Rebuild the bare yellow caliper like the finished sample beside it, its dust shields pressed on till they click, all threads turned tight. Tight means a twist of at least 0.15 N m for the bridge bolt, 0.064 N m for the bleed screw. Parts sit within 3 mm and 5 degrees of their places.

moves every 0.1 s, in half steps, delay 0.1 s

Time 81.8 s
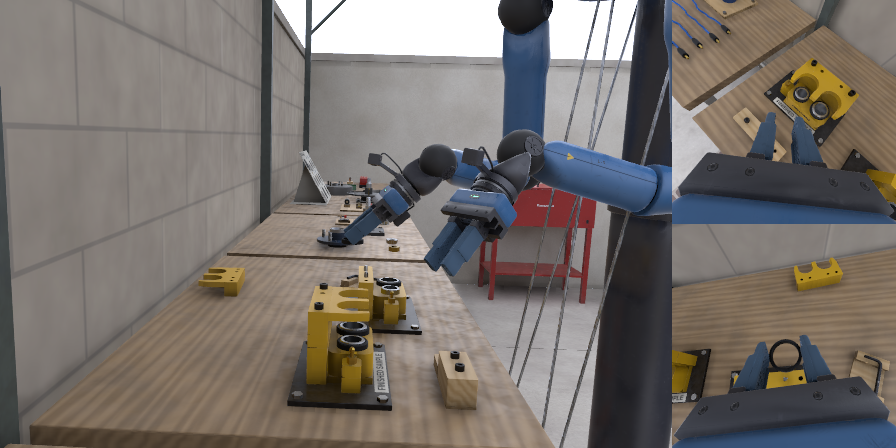C509 R510547539426567498497500600044e611513595 L539543455441571461445501583025e652512487

R572514429500480500500
R567526432500482500500
R547550454
R522568477
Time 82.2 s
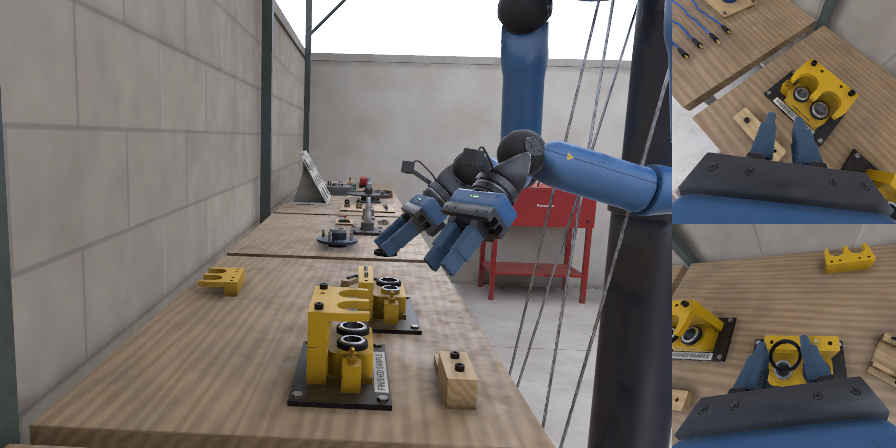C509 R525551525426566488484499599044e611513599 L539543455441571461445501583025e652512487

R506564491
R503548497
R502526500
hold
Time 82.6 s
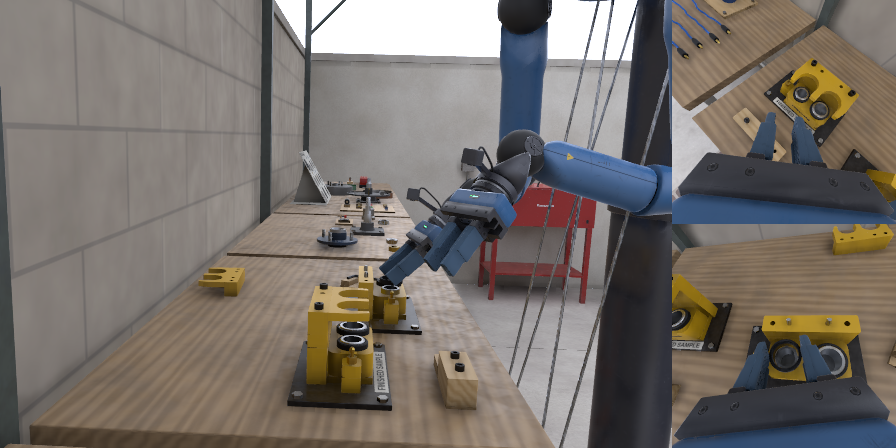C509 R527564523426567488483500599044e609513599 L538543455441571461445501583025e652512487

hold
R500500500
hold
hold
R498508500500500498490
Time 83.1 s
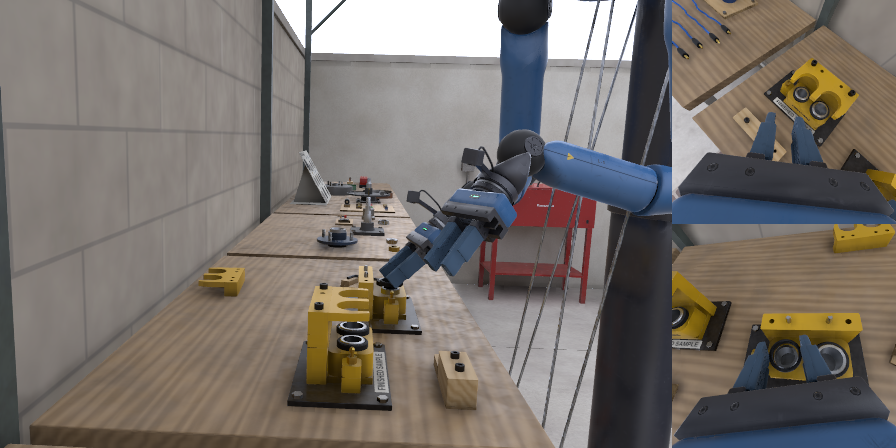C509 R527564523426567488483500599044e609513599 L539543455441571461445501583025e652512487

R498516500
R500522500
R500522500
R500522500
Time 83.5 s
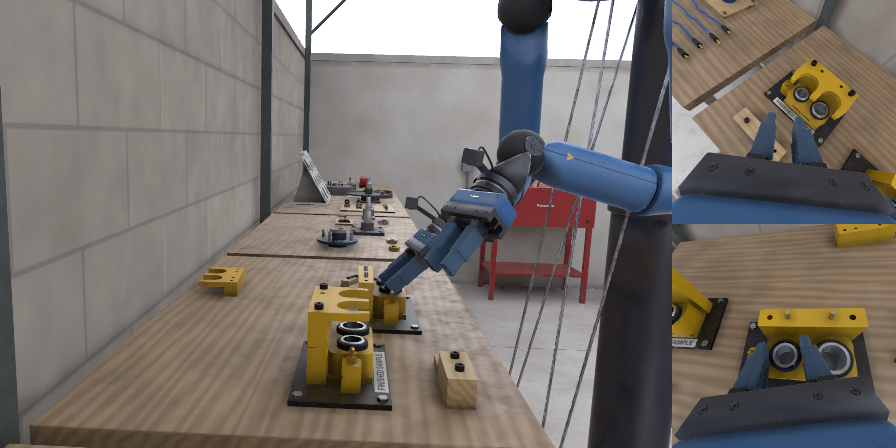C509 R526568523427567488483500599044e609513598 L539543455441571461445501583025e652512487

R502528500
R501530502
R500528502
hold
